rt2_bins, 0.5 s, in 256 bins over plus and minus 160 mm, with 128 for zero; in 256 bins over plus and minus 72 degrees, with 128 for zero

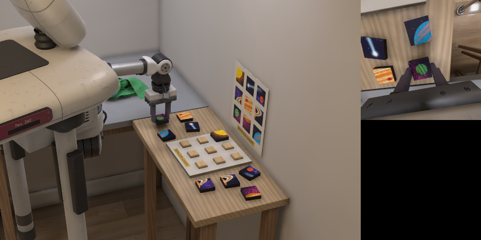R 761 264 38, -1 1 -100, -97 26 1, 47. Camera -448 -1127 1126, 59 62 -51, 73 -68 2

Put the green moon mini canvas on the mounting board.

0 123 100 145 129 127 190 150
